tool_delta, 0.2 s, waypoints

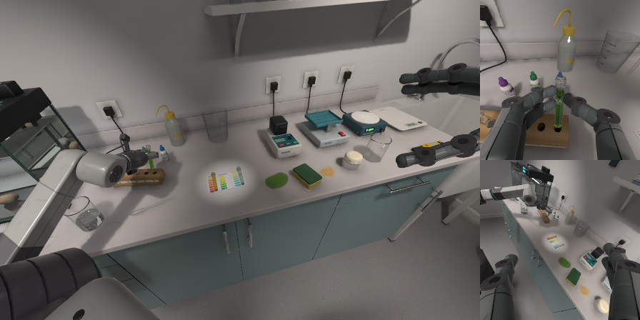R 244 146 252, -72 45 53, 40 -36 84, 126, tips 0 -75 146, 12 74 147, -12 74 147. L -367 419 550, -2 48 88, 100 -1 2, 8, tips 0 13 144, 12 -13 145, -12 -13 145. Camera 1443, -4 65 76, 100 6 0

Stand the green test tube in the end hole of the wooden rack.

R500500500500500500500 L494500504499498500492t500492498i500507498m500506498
